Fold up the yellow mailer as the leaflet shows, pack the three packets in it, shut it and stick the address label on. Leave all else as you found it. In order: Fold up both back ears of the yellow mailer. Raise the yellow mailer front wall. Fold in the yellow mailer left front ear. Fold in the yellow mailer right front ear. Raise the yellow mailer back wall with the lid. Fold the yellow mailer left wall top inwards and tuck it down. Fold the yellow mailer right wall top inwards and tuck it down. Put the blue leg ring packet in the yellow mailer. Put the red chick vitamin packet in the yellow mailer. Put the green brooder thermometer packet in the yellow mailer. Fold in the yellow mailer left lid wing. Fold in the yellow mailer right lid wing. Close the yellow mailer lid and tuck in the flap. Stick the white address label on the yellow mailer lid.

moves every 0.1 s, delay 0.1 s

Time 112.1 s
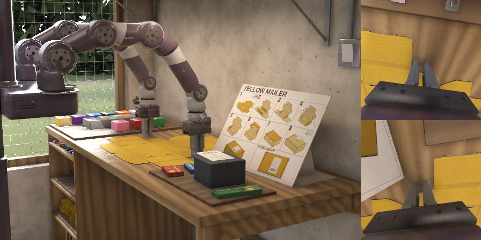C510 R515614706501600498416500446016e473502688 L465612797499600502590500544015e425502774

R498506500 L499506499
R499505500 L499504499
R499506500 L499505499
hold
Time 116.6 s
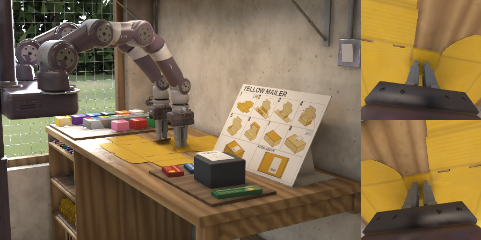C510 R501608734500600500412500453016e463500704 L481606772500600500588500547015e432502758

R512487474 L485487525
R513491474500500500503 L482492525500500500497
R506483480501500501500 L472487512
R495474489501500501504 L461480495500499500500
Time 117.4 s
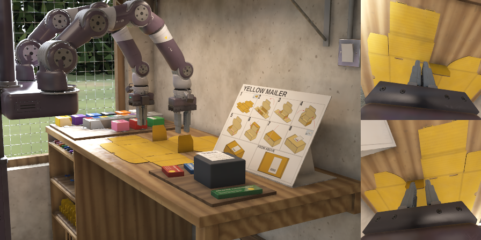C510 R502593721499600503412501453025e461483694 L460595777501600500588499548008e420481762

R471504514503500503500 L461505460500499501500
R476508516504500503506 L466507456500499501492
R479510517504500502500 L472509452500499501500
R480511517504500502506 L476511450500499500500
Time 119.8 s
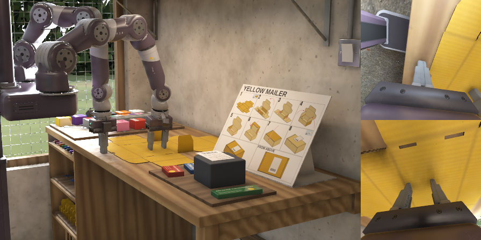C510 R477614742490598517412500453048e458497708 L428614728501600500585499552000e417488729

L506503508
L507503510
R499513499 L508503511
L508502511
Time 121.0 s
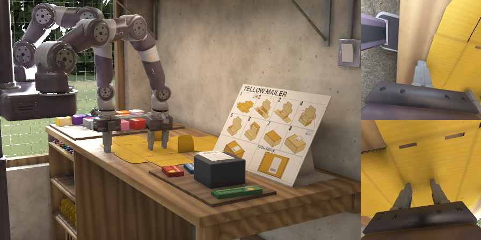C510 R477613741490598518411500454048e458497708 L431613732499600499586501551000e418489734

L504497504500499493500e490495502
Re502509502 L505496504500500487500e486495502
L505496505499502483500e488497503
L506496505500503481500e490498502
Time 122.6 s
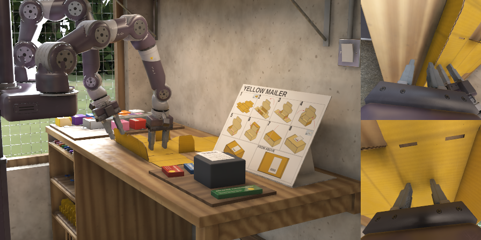C510 R478614742491598518412500453047e459496708 L441600738540592499581465546048e406479739

L516509507501499499512
L514516507501500500500
L513518507
L508514504
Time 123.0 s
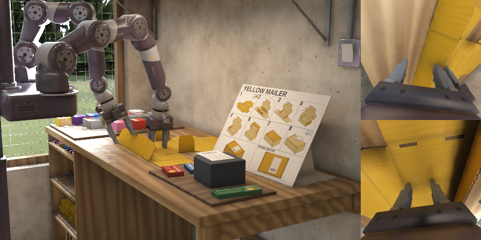C510 R478614742491598518412500453047e459496708 L447603741541591501580463547065e410483740

hold
L500502500
L499501500500500501500
hold
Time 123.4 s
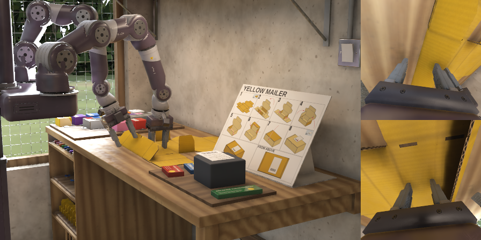C510 R478614742491598518412500453047e459496708 L449606742541591502580463547065e412486741

hold
L489494495501503501481
L478488490501506501460
L474493487500505500460
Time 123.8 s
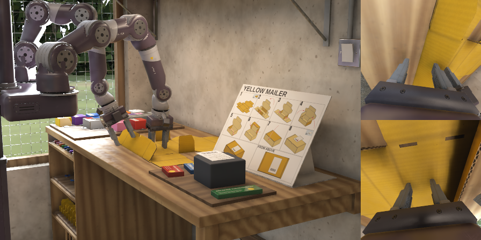C510 R478614742490598518412500453047e458496708 L446604741541591502582462544044e411485740

L476502492500502500488
L480507510502500500500
L483508529505499500497
L484506540506499500500
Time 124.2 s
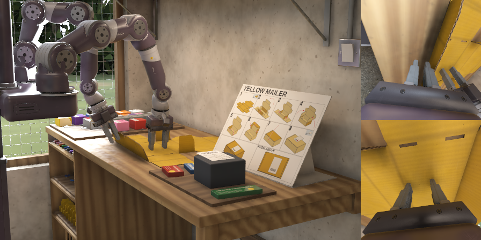C510 R478614742490598518412500453047e459496708 L437605742542591502583461541014e408484739

L483503541507499500497
L482500541507498499500
L483499541508498499500
L487498541508498499500
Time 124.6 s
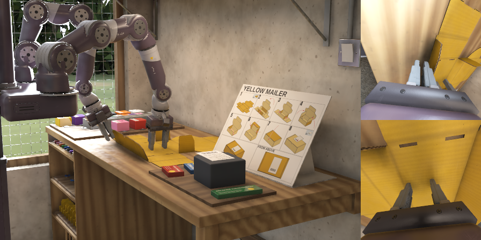C510 R478614742491598518412500453047e459496708 L430606759542590511581457539011e406485750

L494496538508498499516
L505493524
L515491508502499500526
L520491496
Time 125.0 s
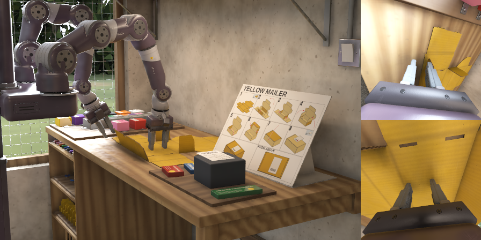C510 R478614742491598517412500453047e459496708 L429604771543588519580453537041e403485759

L519493489501500500509
L518495483
L517497479500500500487
L515499476
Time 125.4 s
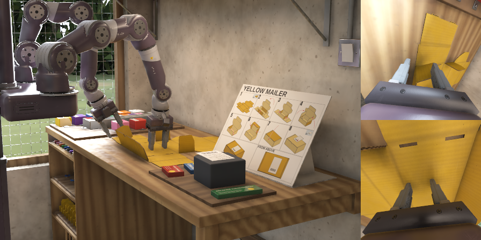C510 R478614742491598517412500453047e459496708 L437602766543588520580452537054e405483753

L511500475500501500474
L506502478
L504503482500500500484
L500504486
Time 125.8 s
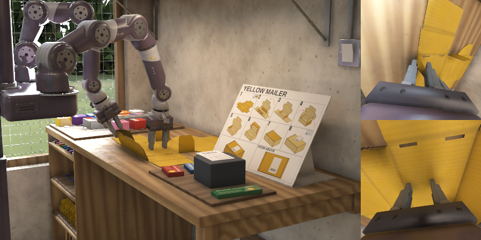C510 R478614742491598517412500453047e459496708 L440602756543588520580453536011e408483745

L502502489
L503502492
L505502494500502500497
R497512502502501501500 L505502496500502500505
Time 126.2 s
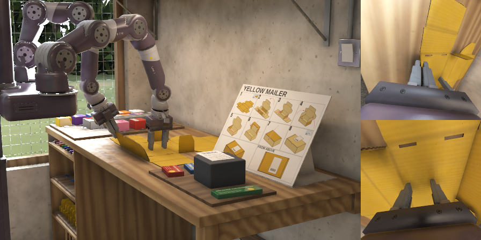C510 R477614741491598516412500452048e459496708 L438603754543588521579453538008e409483741

hold
hold
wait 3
L508500499500503500515
L509498501500503500534
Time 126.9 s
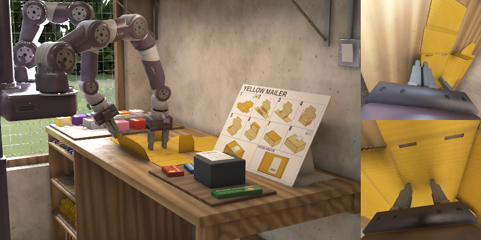C510 R477614741491598516412500452048e459496708 L438603754543588521579452538008e409484741

L505496506
R498512501 L499493513500501501513
L494491519
R498509501501501499494 L490491523500500500500
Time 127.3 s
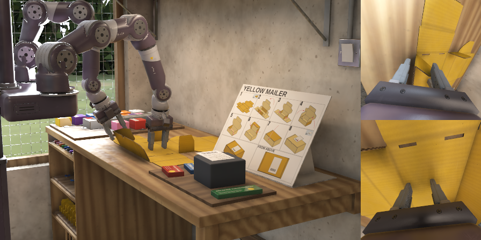C510 R477614741490598517412500452048e459496708 L440601755543588520580452536054e408482744

R500489498499501497500 L486490522
R502467494497502494493 L487487519499500501509
R502454481497503489500 L502477511495500504500
R497458465498503486495 L518468501491501507509
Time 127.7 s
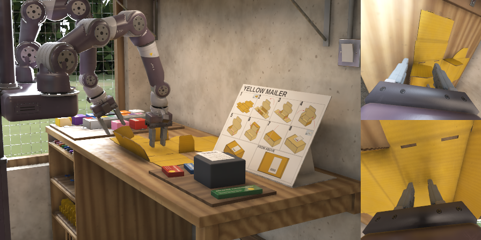C510 R478608740494599515412501453036e456490707 L435597765543588519581453536064e402477751

R494469454500503487500 L532472490491501509500
R494478449501503488494 L540484482493500510508
R493484446502502489500 L544496477494500511500e534502492
R488487445504502490494 L542502476494500510506
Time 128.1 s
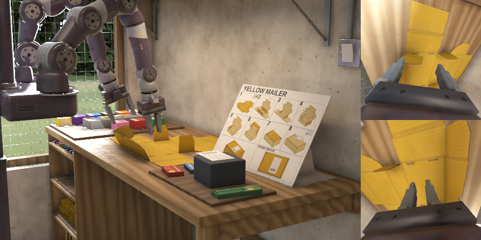C510 R476595726511598514411516456025e450473698 L444587764534594509585466540081e402469751

R477495447505501491500 L534508477492501508500
R467503451505502489494 L526512477487502506507
R460512457503502488500 L522522478486502505500
R461519464501503487495 L521532478487502506500
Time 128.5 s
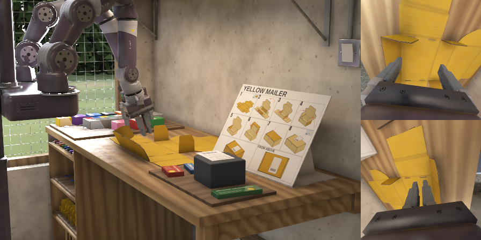C510 R468592702528594520415534460013e448468689 L461589754518598497589485542094e414475749

R480532478500502489500 L518541480491501506500
R502542493500501493500 L514543483494501505500
R508532500500501497500e510540507 L507535489496500502500e513525499
R503513500 L502523496
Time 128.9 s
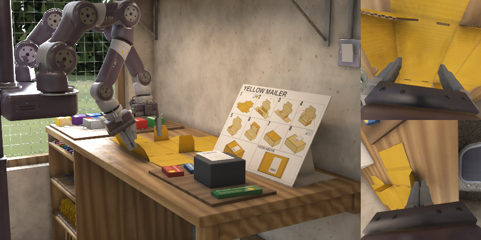C510 R459604693542589520419546463006e454488695 L469604746508598483591499541094e425492749

R498500500500500499500 L498514499
L497509500
L498508501
L500507501
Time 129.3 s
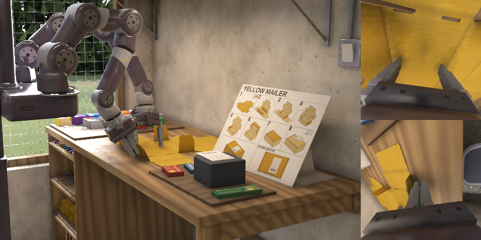C510 R460608693543588520420547463006e454492696 L470612744509598481591500542094e428498750

L500510501
L499513501
hold
hold
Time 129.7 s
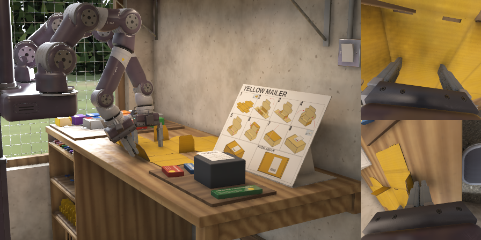C510 R460607692543588520420547463006e454492696 L470612744509598481591499542093e428498750

hold
hold
R502500502
R504501503
hold
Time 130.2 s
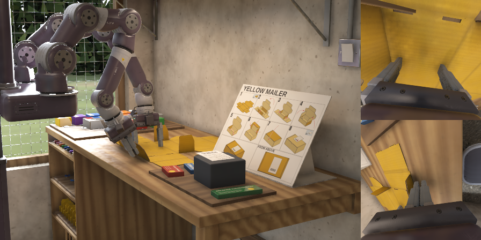C510 R460608692543588520420547463006e454492696 L470612744509598482591499542093e428498750

hold
hold
R511495503500498501511
R519491506500496501527
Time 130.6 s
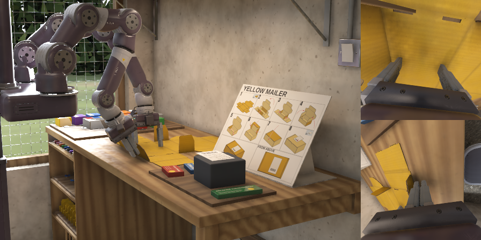C510 R461608693543588520420547463006e454492696 L470612744509598482591499542093e428498750

R518490509
R512492514499498500518
R506493520 L499513501
R501494524500500500500
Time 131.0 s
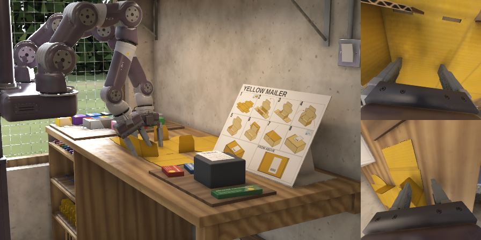C510 R467604697541589521421546459051e455486693 L470612744509598482591499542093e428498750

R496496526
R493498526500500500488
R490499524
R489500522501500500473
